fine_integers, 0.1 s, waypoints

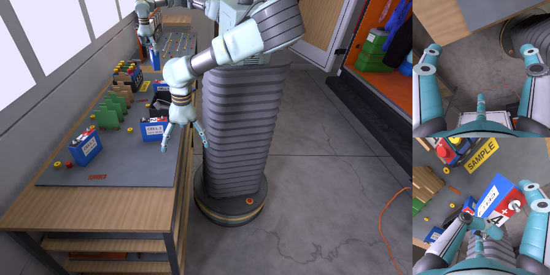R 480 -409 274, 2 0 -100, -98 -20 -2, 107, tips 0 28 100, 70 34 145, -70 34 145. L 334 417 235, 0 0 -100, 0 -100 0, 142, tips 0 82 147, 71 -41 147, -71 -41 147. Base. Camera 360 1009 729, -13 -76 -64, -99 16 1
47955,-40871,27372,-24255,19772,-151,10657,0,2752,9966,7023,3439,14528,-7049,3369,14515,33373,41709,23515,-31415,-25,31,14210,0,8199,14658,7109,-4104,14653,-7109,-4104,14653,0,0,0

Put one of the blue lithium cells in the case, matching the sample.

45593,-33194,28121,-27487,15169,9,9255,0,2744,9973,4594,3051,14949,-4667,2955,14923,33405,41667,23516,-31427,-26,1,14210,0,8201,14657,7110,-4105,14653,-7109,-4104,14653,-9,51,-1
